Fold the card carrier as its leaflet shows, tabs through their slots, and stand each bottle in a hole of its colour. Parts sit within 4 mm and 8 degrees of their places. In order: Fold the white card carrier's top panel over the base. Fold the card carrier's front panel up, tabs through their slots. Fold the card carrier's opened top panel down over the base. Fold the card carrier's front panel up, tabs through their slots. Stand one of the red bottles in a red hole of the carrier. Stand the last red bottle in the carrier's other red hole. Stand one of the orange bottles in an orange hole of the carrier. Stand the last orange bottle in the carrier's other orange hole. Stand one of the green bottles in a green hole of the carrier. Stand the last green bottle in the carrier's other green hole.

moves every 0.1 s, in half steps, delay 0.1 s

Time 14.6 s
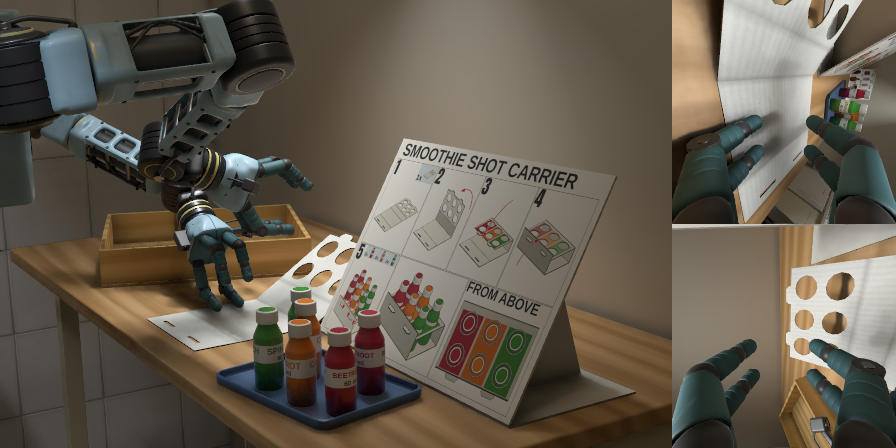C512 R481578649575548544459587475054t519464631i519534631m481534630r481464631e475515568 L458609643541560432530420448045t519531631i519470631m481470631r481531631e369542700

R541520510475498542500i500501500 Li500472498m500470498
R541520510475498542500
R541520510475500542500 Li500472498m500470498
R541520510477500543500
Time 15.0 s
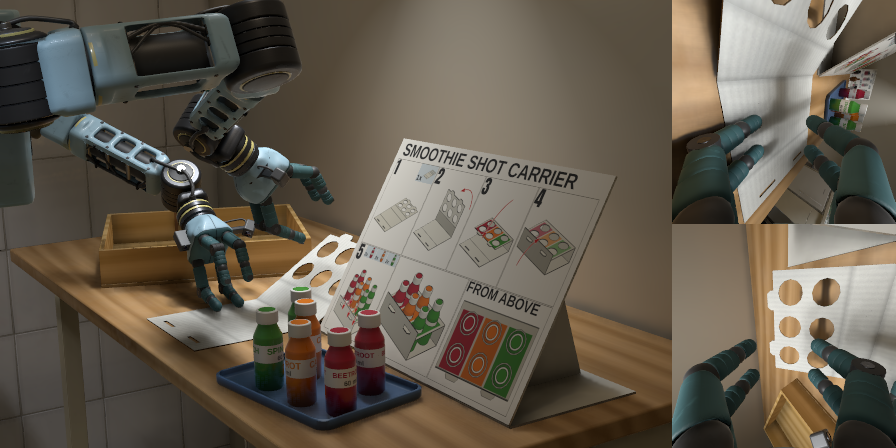C512 R488583650559573534438568462056t519464631i519536631m481535631r481464631e477515564 L458609643541561432530420448045t519531631i519469631m481469631r481531631e369542700

R541520510477500543500
R541520510478500541500
R540524512478500539500 Lm500469498
R545536516479500535500
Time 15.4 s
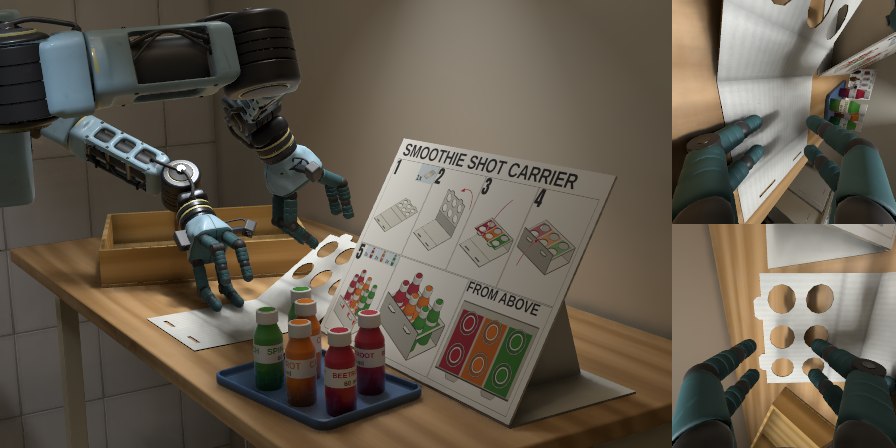C512 R495586652539589523423546454056t519464631i519536631m481535631r481464631e476519566 L458609643541561432530420448045t519531631i519469631m481469631r481531631e369542700

R548548521481498531500
R543554521485498525500
R536550519490500518500
R521536512
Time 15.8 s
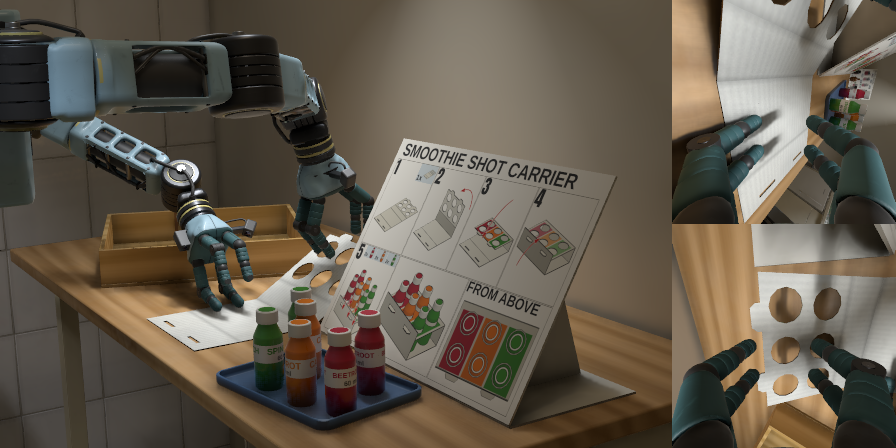C512 R501593654524596514418527450056t519464631i519536631m481535631r481464631e471525574 L458609643541561432530420448045t519531631i519469631m481469631r481531631e369542700

Li500471498
hold
R504502501
hold
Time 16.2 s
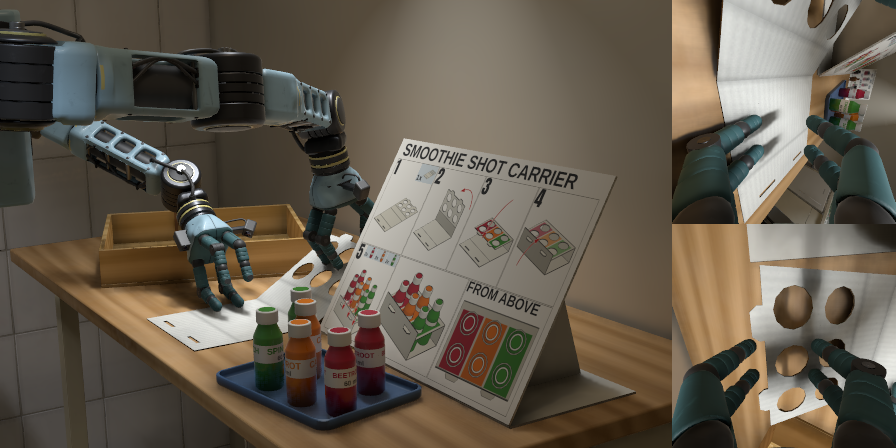C512 R504598655520597512416523450056t519464631i519536631m481535631r481464631e466529579 L458609643541560432530420448045t519531631i519469631m481469631r481531631e369542700

hold
hold
R500506500499500502500t500505500i500495500m500495500r500505500
R498510499
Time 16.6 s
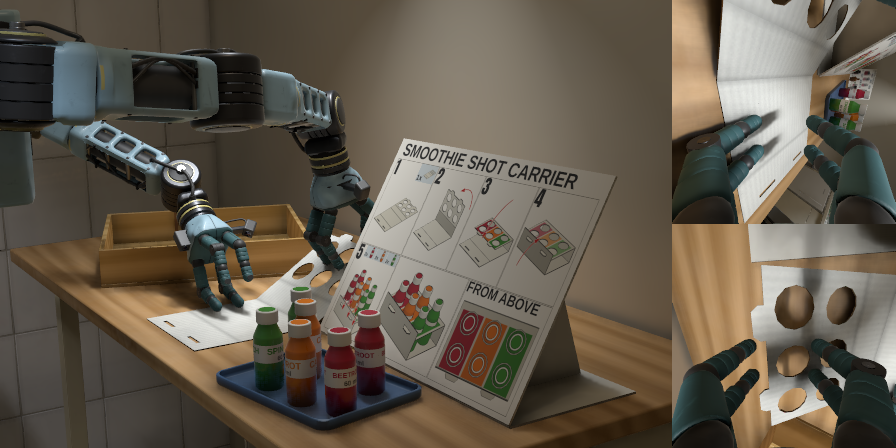C512 R504598656520597512416523450055t519465631i519535631m481535631r481464631e466529580 L458609643541560432530420448045t519531631i519469631m481469631r481531631e369542700

R494508498t500505500i500495500m500495500r500505500 Lm500468498
R489498494t500505500i500495500m500495500r500505500
R482482490t500505500i500495500m500495500r500505500
R476464483t500505500i500495500m500495500r500505500
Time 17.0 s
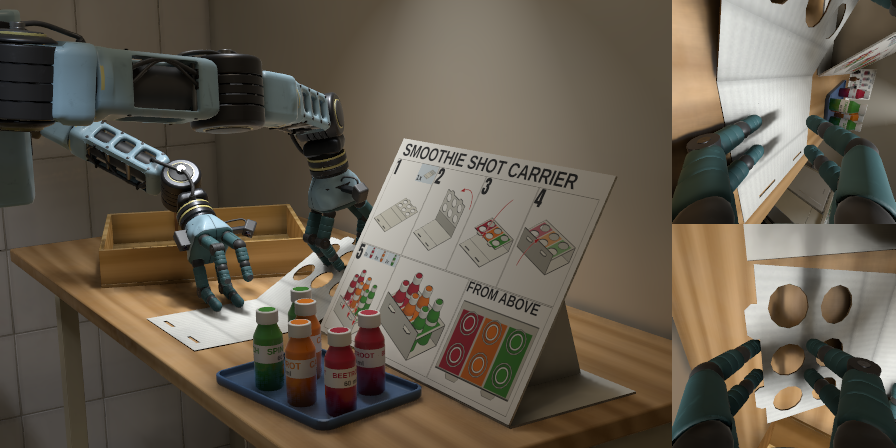C512 R502598655519597511416522450042t519471631i519529631m481529631r481470631e467529578 L458608643541560432530420448045t519531631i519469631m481469631r481531631e369542700

R464448477t500501500i500495500m500495500r500505500
R453438469t500499500i500495500m500495500r500505500
R439434462500500500500i500495500m500495500r500505500e538442445 Le499510496
R430436457501500498500i500495500m500496500r500500499
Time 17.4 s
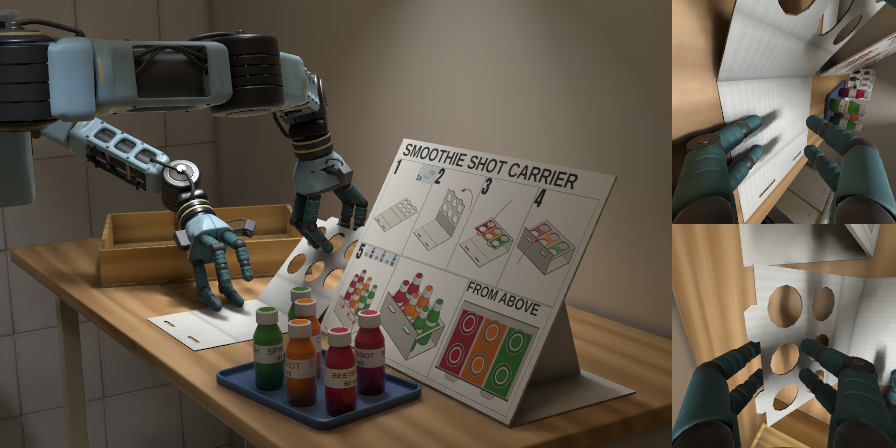C512 R497590651520597512416523450036t519472631i519525631m481524631r481475631e472523572 L458608643541560432530420448046t519531631i519469631m481469631r481531631e369542700

R421446452503500497500i500495500m500496500r500499500
R419456451504500493500i500495500m500496500r500498500 Li500471497m500468497
R419470451506500489500i500495500m500496500
R421480454506500487500i500495500m500496500
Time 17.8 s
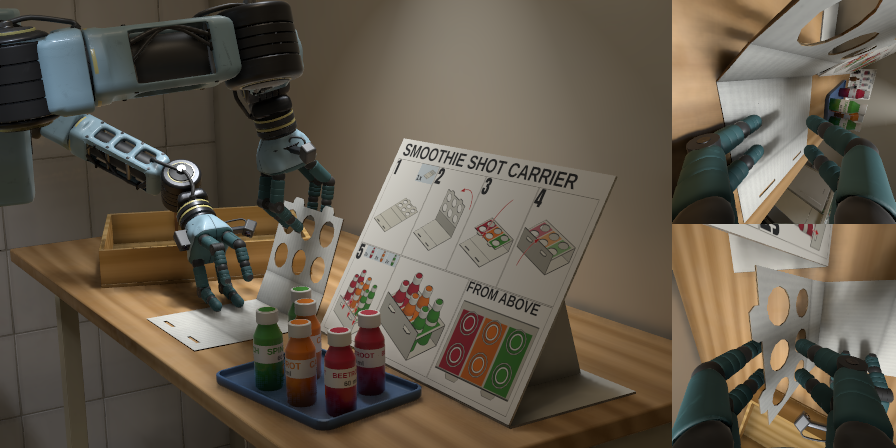C512 R484581644524596514417528451031t519472631i519519631m481519631r481474631e478514563 L458608643541560432530420448046t519531631i519469631m481469631r481531631e369542700

R428492458506500489500i500495500m500496500
R436498463505500491500i500495500m500496500 Li500472498
R449504470504500493500i500495500m500496500
R461506478504500495500i500495500m500496500
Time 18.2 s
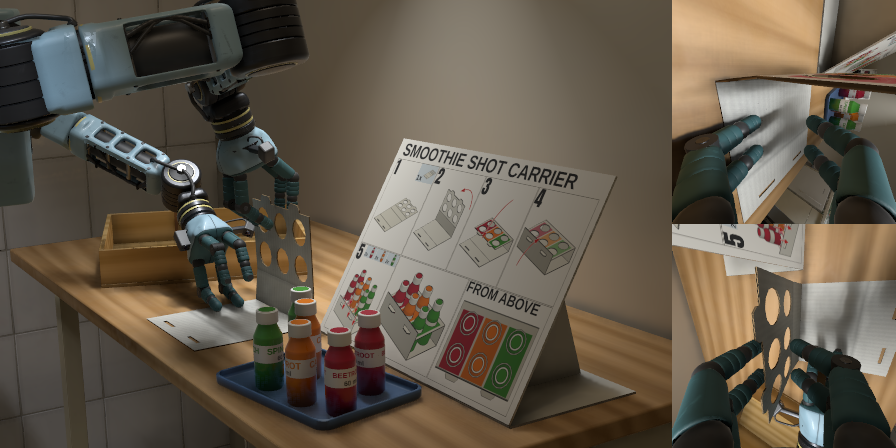C512 R473579637530594518420535452025t519472631i519513631m481515631r481473631e479510557 L458608643541560431530420448046t519531631i519468631m481469631r481531631e369542700

R477506486501500496500i500495500m500496500
R487504494i500495500m500501500 Lm500469498
Ri500495500
Rt500504499i500496498m500496499r500506499
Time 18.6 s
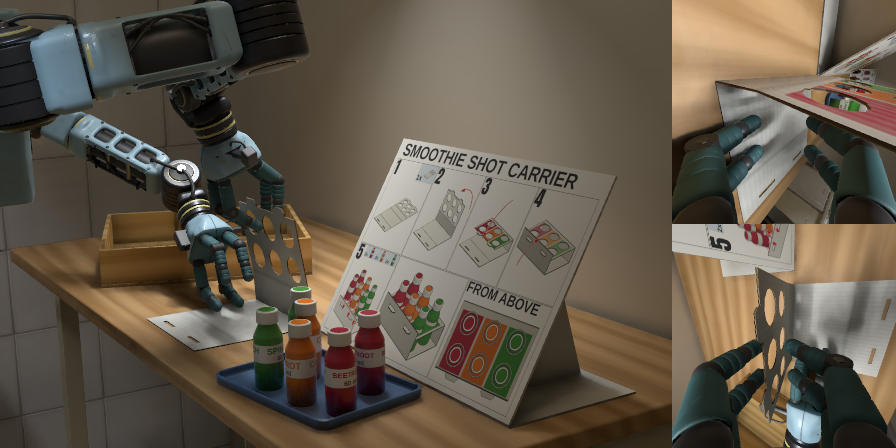C512 R469579635533593519420538453019t519472631i519507631m481513631r481473631e480509556 L458608643541560431530420448046t519531631i519468631m481469631r481531631e369542700

Rt500509498i500490494m500487495r500514496
Rt500513496i500484490m500481491r500520493 Li500473499
Rt500511497m500484492r500517494
Rt500509498i500489495m500488495r500514496
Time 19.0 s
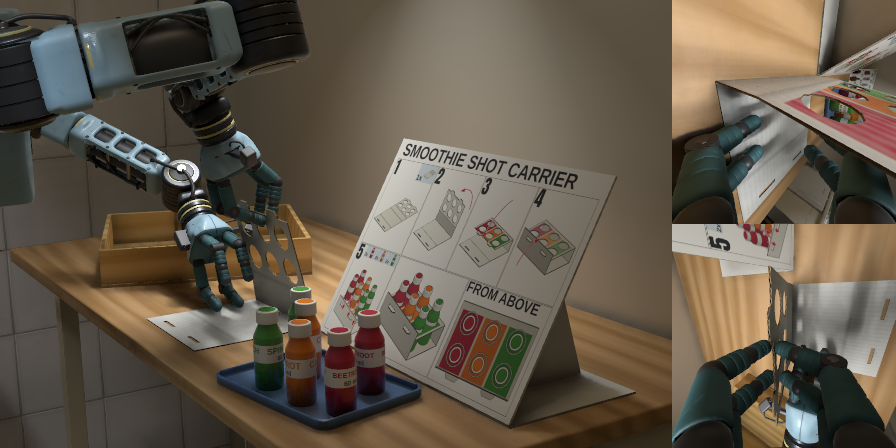C512 R468580635532593519420538453000t519482628i519498626m481500625r481484628e480509556 L458608643541560432530420448046t519531631i519468631m481469631r481531631e369542700

R501500504i500489495m500493498r500513496
R502502505
Rr500514495
R501502504
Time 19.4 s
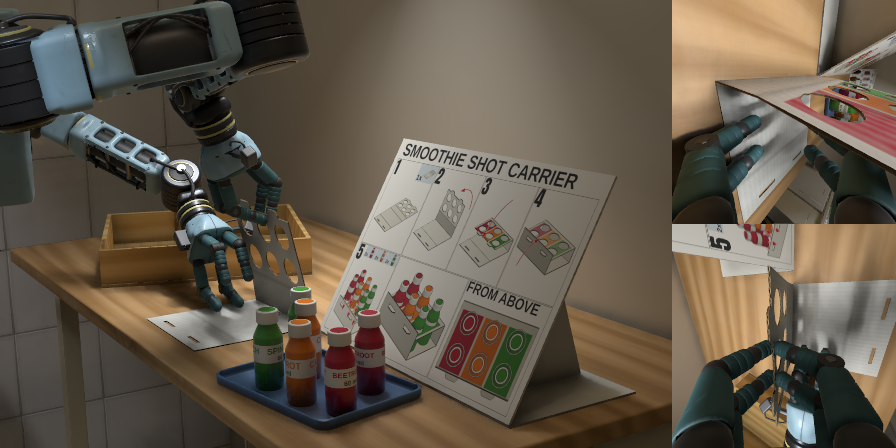C512 R469579635533593519420538453000t519484629i519497627m481497626r481484629e479509557 L458608643541561432530420448046t519531631i519468631m481469631r481531631e369542700

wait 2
R511502512
R521502518
R526508522501500498500 Li500474500m500470499
R524516521501500496500
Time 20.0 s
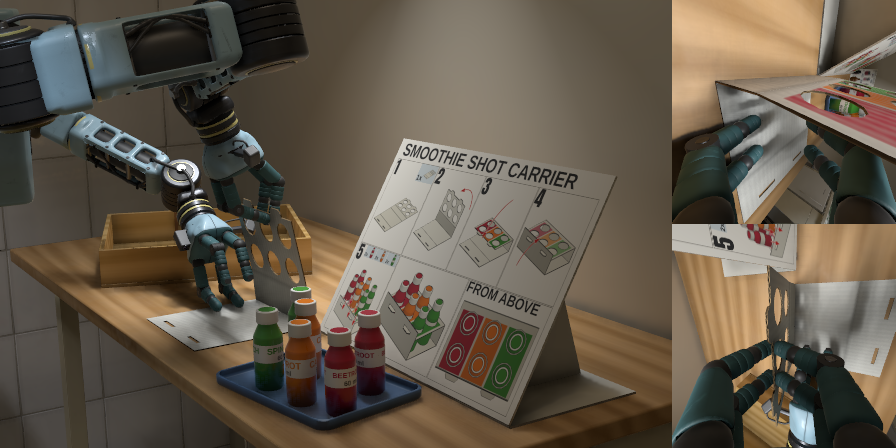C512 R470579636533593519420538453000t519484629i519497627m481497626r481484629e479510557 L458608643541561432530421447046t519531631i519468631m481469631r481531631e369542700

R519526517504498495500r500514494
R513536513504498493500i500491495 Li500474499
R508542509506498489500
R502544507506498487500 Li500474499m500470498
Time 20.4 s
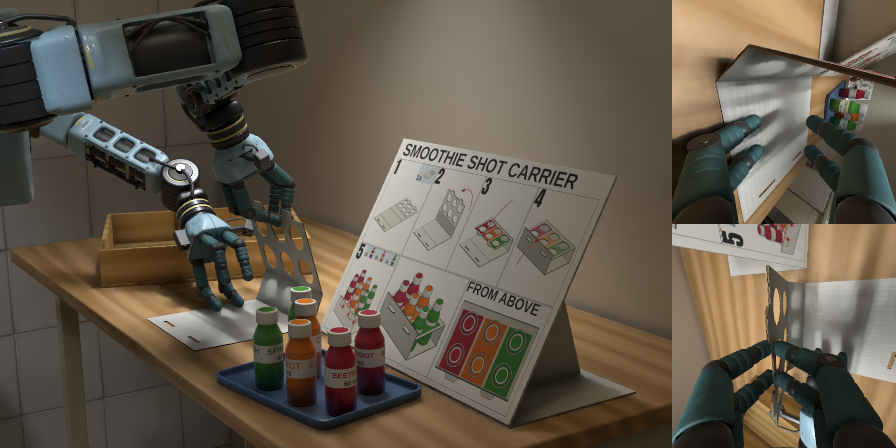C512 R474581638535591521421541454000t519483629i519496627m481497626r481484629e479511558 L458608643541561432530421447046t519531631i519468632m481469632r481531631e369542700

R500542506507498486500
R499536504506498487500i500490494 L496520499
R493520502 L499512502
R488504498e499496502 L502504507i500475498
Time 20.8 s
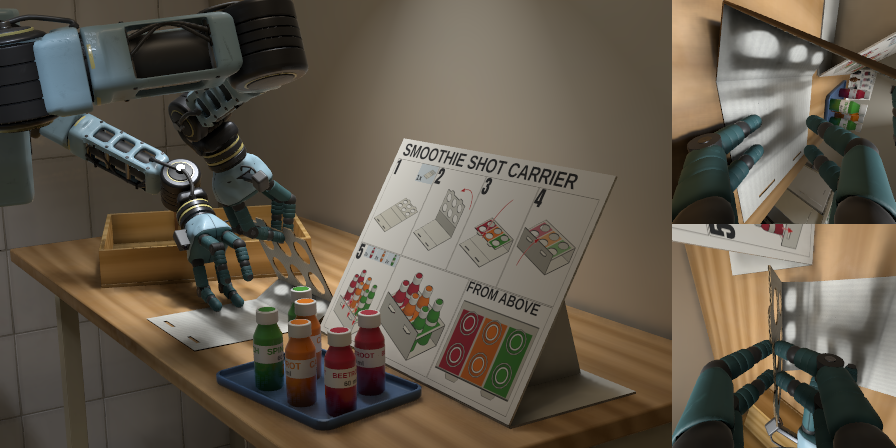C512 R475588638542587524425548456000t519483629i519497627m481497626r481484629e479514559 L458608643541561432530421447046t519531631i519469632m481469631r481531631e369542700

R484492497501500498500e497484503 L498494512
R483486494501500496500e497482501 L493488521
R484488492502500494500e498488499 L477492543505500504500i500480498m500475497
R484490492504500495500 L461498565511500506500i500485499m500479497
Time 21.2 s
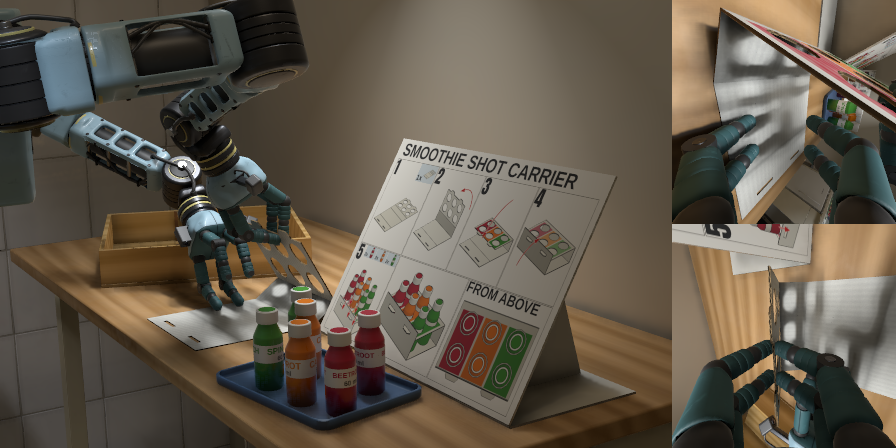C512 R473587638544586526426551456000t519483629i519497627m481497626r481484629e479512560 L458607644541560431531420448054t519531631i519461631m481462632r481531631e368542700

R479496488505500491500m500493496 L449502582516500510500i500490499m500484497
R474504485506500487500 L445504585518500510500i500496500m500488498
R461516478512500479500 L456504567516500510500i500503500m500496499
R449530470516500472500 L472504545i500506501m500499500
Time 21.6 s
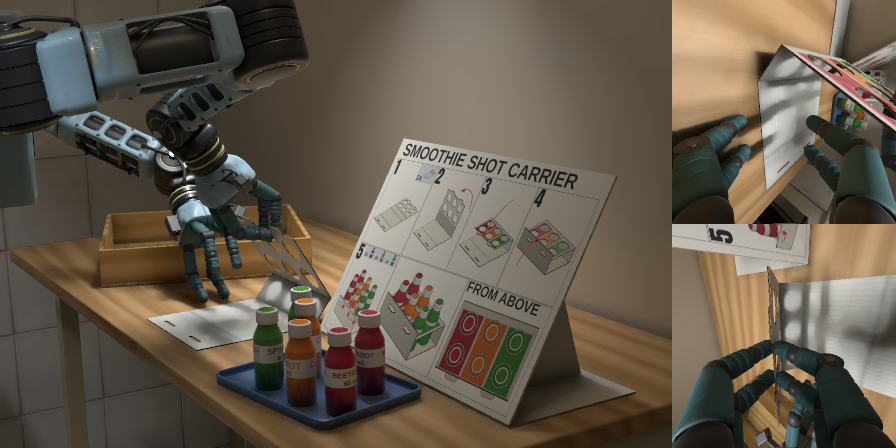C512 R470586636548583528428556458000t519483629i519497627m481497626r481484629e479511559 L451606656538567436534425443061t519531631i519454631m481454631r481531631e361537702

R439546462518500466500 L486504523i500510501m500502500
R435562461521500465500 L492502510i500512500m500505500
R439574462519498469500i500489493 Li500510499m500506500
R446578467515498475500m500492495 Lm500509500
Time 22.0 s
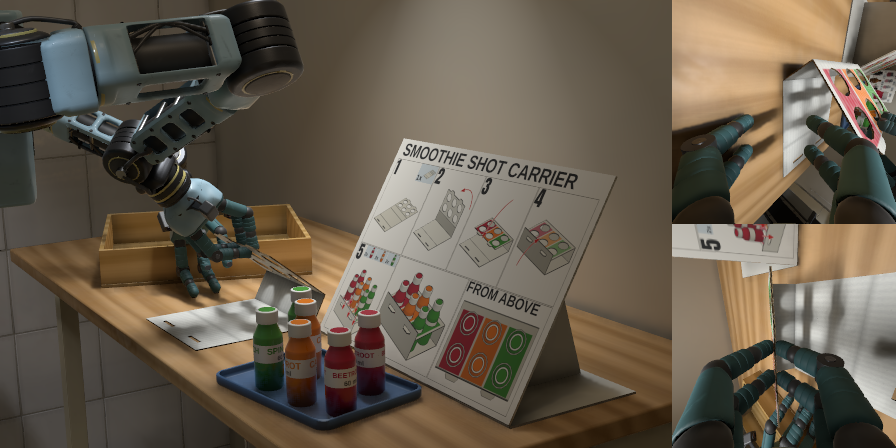C512 R461592631562570535439571464000t519483629i519497628m481498627r481484629e476516566 L448607662536570439536429440052t519531631i519462632m481457631r481531631e359536703

R458570475510498482500 Lm500510500
R470558481506500489500i500487492m500491494e469548536 L503500492
R481540487i500486491m500490493e480530521 L512500477496500499500i500501500
R490526492t500504499m500489493r500513495 L524500455493500496500
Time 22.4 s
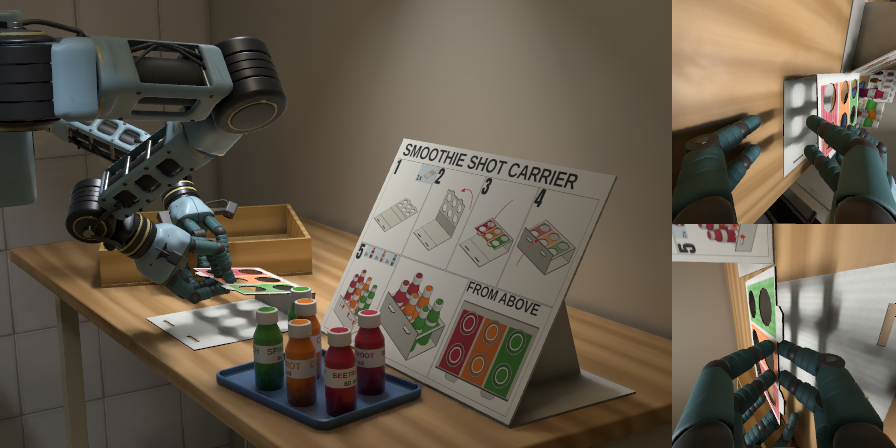C512 R454604627569559541449581470000t519484629i519499629m481500628r481484629e470527574 L448607662536570439536429440046t519531631i519468631m481466631r481531631e359536703

Ri500485490m500488492 L538498433488500492500
L545498418484500490500m500501500
L544504422484500490500
L535514434488500492500
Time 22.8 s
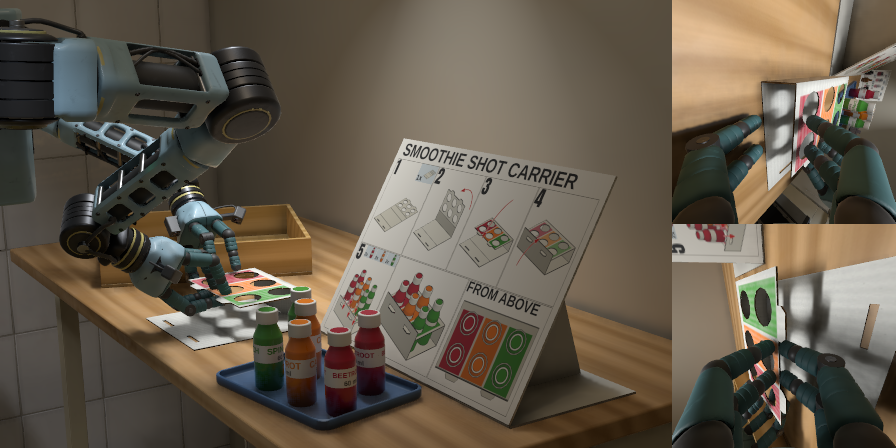C512 R453607627570558541450581470000t519484629i519499629m481501628r481484629e469529576 L453607653538565435533424444046t519531631i519469631m481468631r481531631e363538702

L524522455
L513526475497500497500e523520489
L504520489e513510494
Ri500484489m500487491r500512496
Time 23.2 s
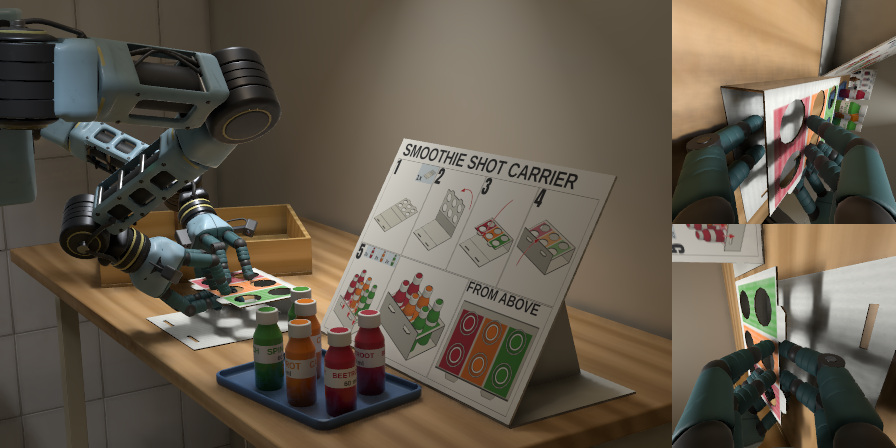C512 R453607627570558541450581470000t519484629i519499629m481501628r481484629e469529576 L458609645541560431531420448044t519531631i519471631m481471631r481531631e368543700

L501514492i500496501m500495501
L501512492499500502500i500494502
Lm500492501r500498500
Lt500497500i500492502m500491501
R499498497t500502500i500491495m500493496r500506499 Li500491502m500490501
Rt500501500i500501500m500501500r500501500 Li500490501m500489501
R501496498t500498500i500502500m500502500r500498500 L501512492i500489501m500488501r500497499
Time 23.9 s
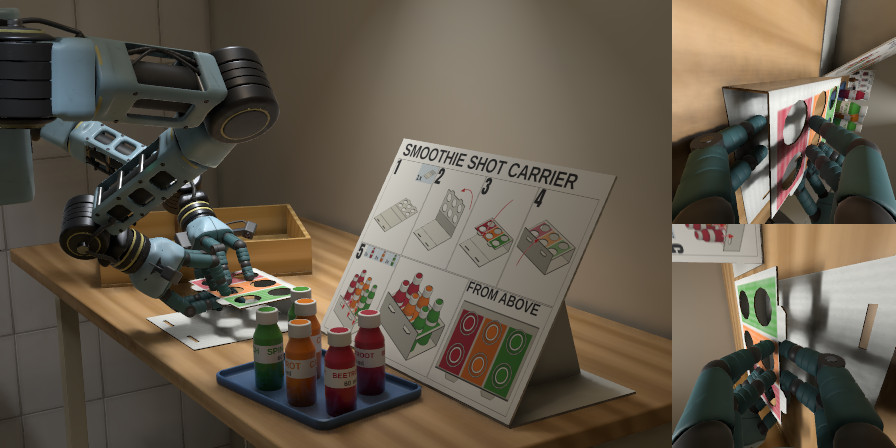C512 R453607627570558541450581470001t519483629i519500629m481501628r481484629e469529576 L458609645541560431530420448043t518532631i519473631m481473630r481532631e369543700

R501494498t500496500i500503500m500503500r500496500 Lt500497499i500488501
Lm500487502r500498500
R498494495t500499500r500498500 Lt500497499i500487501m500486501r500498500
R489494490t500503500i500499499m500500499r500502500 Lt500497500i500486501
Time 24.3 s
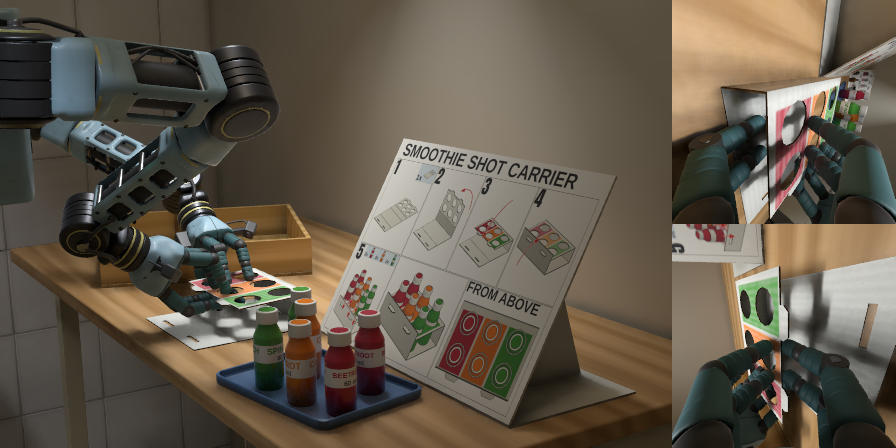C512 R452606627570559541449581470009t519480629i519505630m481505629r481481629e469529576 L458609645541560431530420448043t518531630i519473630m481473630r481531631e369543700

R471494480t500505500r500504500 Lm500485501
R452498469498500506500i500498498m500499499 Li500485502m500485502
R433504460493500514500t500501500i500505499m500506500r500502500 Lm500484502r500500501
R431514460488498521500t500497501i500515501m500513502r500498501 Li500484501m500483502r500501500
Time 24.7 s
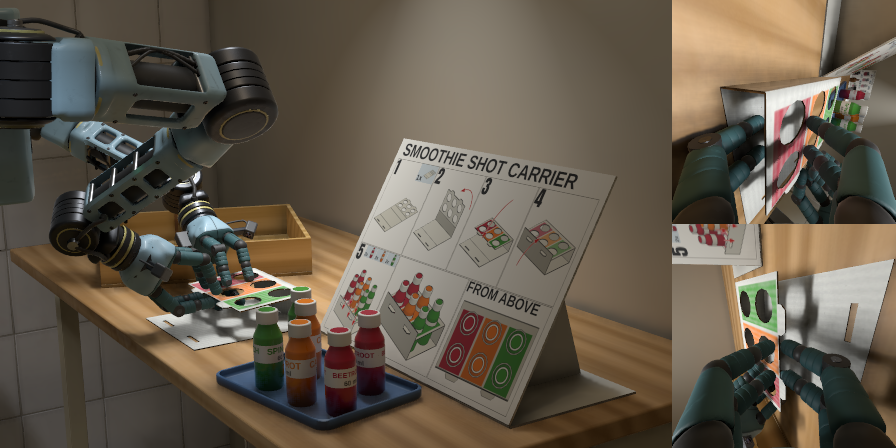C512 R447606623569560541448580469003t519484629i519504629m481505628r481484629e468531576 L458609645541560431530420448042t518530631i519472630m481472630r481530631e369543700

R439522462485498526500t500496502i500515502m500513503r500497502 Lt501498501i500483502m500483502
R462528476485498525500i500511502m500510502r500496502 Lt501499501m500482502r500501500
R488530492489500520500t500498501i500506501 Li500482502m500481502
R509524503491500514500 Li500482501
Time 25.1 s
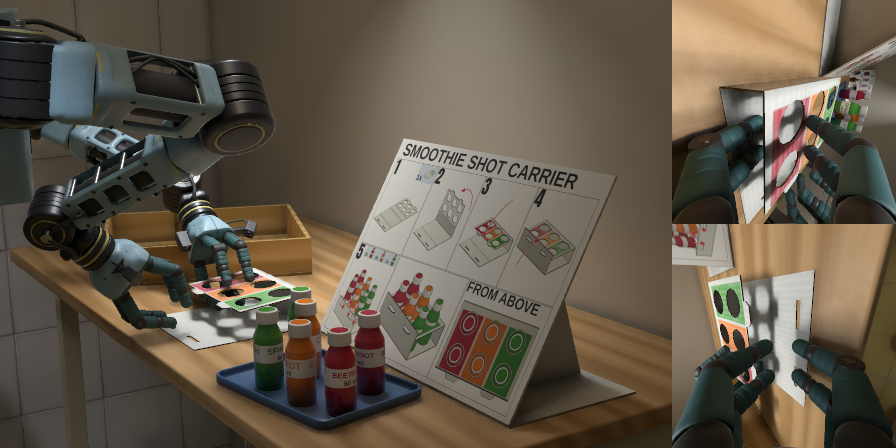C512 R438609618561571537439571464020t519481631i519517631m481517630r481481630e468534575 L458609645541560432530420448042t519530631i519472631m481472630r481531631e369543700

R520516509t500499500 Li500481501m500481501
R520506509m500501500 Lt499500500m500480501
Rm500502501 Li500481501
Ri500502501m500502501 Lt499501500i500480501m500479501
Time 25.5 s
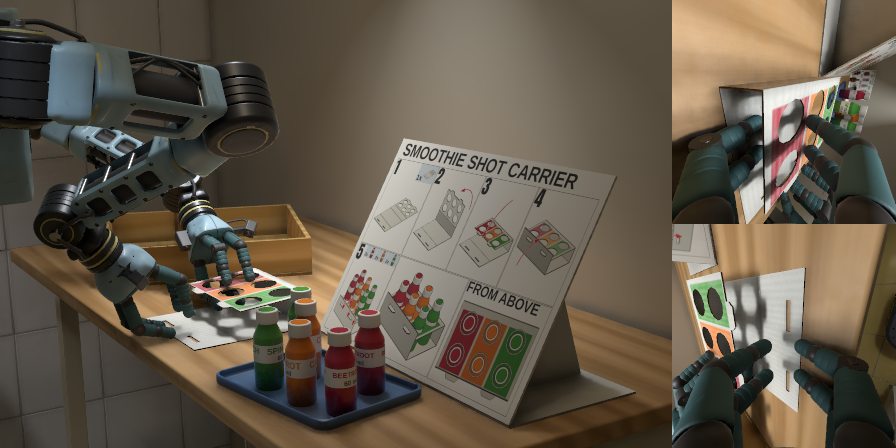C512 R439612619556576534435565461023t519480631i519519630m481519630r481480631e470534573 L458609645541560432530420448042t519530632i519471631m481471631r481531631e369543700

Ri500502501m500502501 Li500480500
R511504504 Lm500479501
Li500480500
R511504504503500497500 Li500480500m500478501
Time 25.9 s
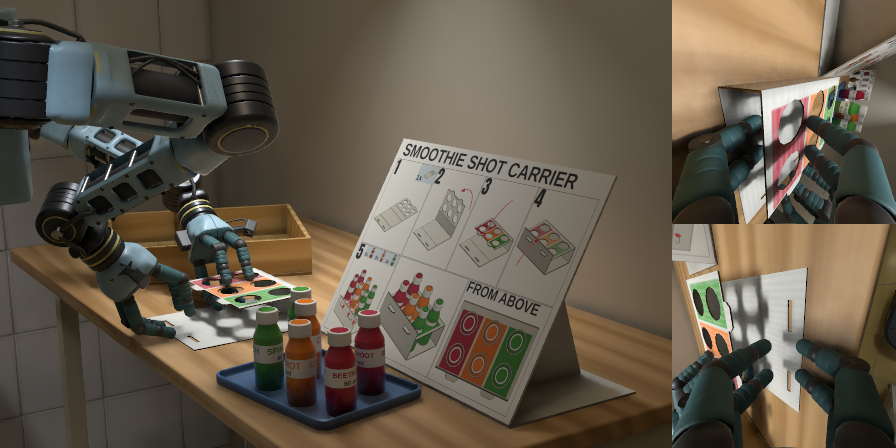C512 R439611619556576533435565460025t519480631i519520631m481520630r481480631e470533573 L458609645541560432530420448044t518531631i519470631m481471631r481531631e369543699

R511502504505500491500m500502501 Lt500500499i500479500
R512500502510500484500e488500517 Lm500478500
R510496501513500479500i500501501
R510492501514500477500i500500501m500500501 Lm500477500
